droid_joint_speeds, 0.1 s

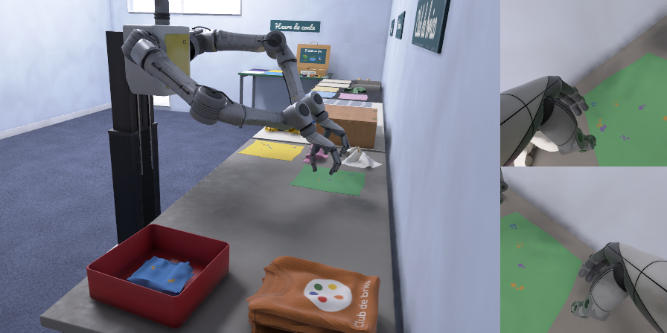R joints 57 31 -69 75 31 -58 66, 793 -130 87, 1 0 -100, 100 0 1, 46, tips 13 20 134, 25 82 135, 6 82 135, -12 83 132. L joints 92 26 -134 73 47 -27 113, 803 101 87, 1 0 -100, -100 0 -1, 45, tips 14 -20 134, 24 -82 135, 6 -81 135, -12 -82 131. Torso joints 782. Base. Camera 957 -1586 586, -28 90 -33, 95 31 3

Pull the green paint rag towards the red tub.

[-0.06, -0.25, -0.08, -0.45, -0.12, 0.21, 0.07, 0.55, 0.000, 0.000, 0.000, 0.000, 0.000, 0.000, 0.000, 0.000, 0.000, 0.000, 0.000, 0.000, -0.49, 0.07, 0.48, -0.34, -0.11, -0.08, -0.54, 0.56, 0.000, 0.000, 0.000, 0.000, 0.000, 0.000, 0.000, 0.000, 0.000, 0.000, 0.000, 0.000, -0.007, 0.000, 0.000, 0.00]
